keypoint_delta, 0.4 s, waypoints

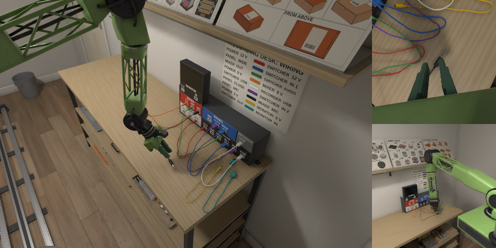R -70 807 733, 56 82 -13, -22 0 -97, 23. Base. Camera 1676, 1 65 76, 100 -1 0

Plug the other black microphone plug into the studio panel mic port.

R507498499499500499499500499 B500500500
